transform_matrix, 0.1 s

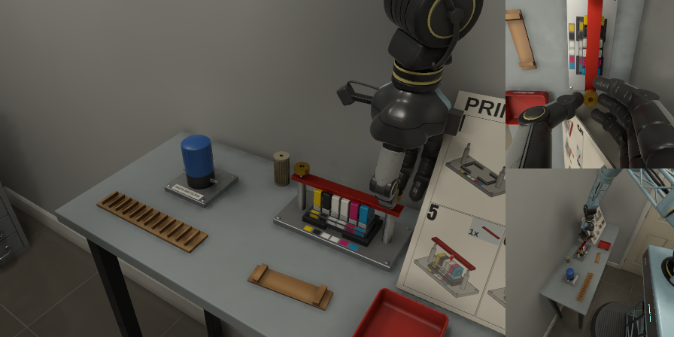R 543 -521 124, 5 4 -100, 99 -14 5, 21, tips 0 -22 175, 30 13 176, 0 23 178, -30 13 176. Camera -22 -605 536, 71 42 -56, 47 -88 -6
matrix: 0.135 0.990 0.051 0.543 0.990 -0.137 0.038 -0.521 0.045 0.046 -0.998 0.124; gripper: 0.021; thumb: 0.000 -0.022 0.175; index: 0.030 0.013 0.176; middle: 0.000 0.023 0.178; ring: -0.030 0.013 0.176

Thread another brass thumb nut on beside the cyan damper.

matrix: 0.134 0.990 0.051 0.543 0.990 -0.136 0.038 -0.521 0.045 0.046 -0.998 0.118; gripper: 0.007; thumb: 0.000 -0.013 0.172; middle: 0.000 0.010 0.174
